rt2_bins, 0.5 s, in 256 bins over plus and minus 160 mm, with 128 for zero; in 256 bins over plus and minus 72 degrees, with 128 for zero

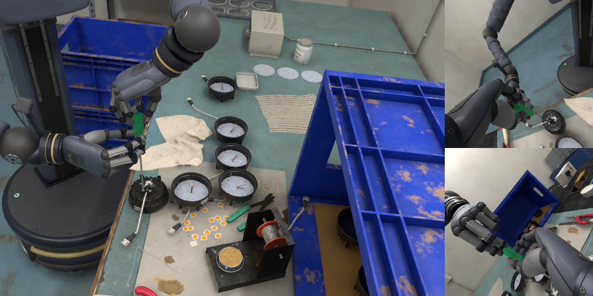R 595 -50 204, 8 100 0, 100 -8 0, 12, tips 15 35 123, 23 62 125, 6 62 123, -10 40 61, -21 40 55. L 596 -43 252, 0 0 -100, 61 79 0, 11, tips 13 -34 124, 23 -58 125, 5 -60 124, -10 -43 56, -22 -42 51. Camera 1139 -360 743, -52 53 -67, 65 75 9

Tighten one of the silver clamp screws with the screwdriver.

0 128 128 126 128 128 128 255 129 130 128 128 127 128 128 127 128 127 129 125 127 129 126 128 128 128 128 128 128 255 128 128 128 128 128 128 128 128 128 128 128 128 128 128 128
